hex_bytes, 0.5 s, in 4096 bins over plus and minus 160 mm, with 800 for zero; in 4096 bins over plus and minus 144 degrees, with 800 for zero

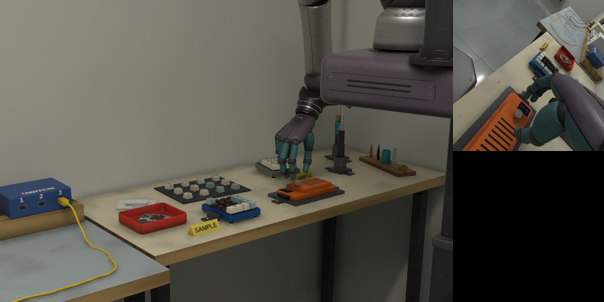R 175 423 1543, 1 100 0, -65 0 -76, 51, tips 15 13 125, 24 78 125, 6 81 126, -9 40 66, -21 39 60. Base. Camera 1311, 0 24 97, 100 0 0

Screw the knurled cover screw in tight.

7FD7FC83F8017FE6CCB4F7FF8668008007B580180078B801800800800800800800800800800
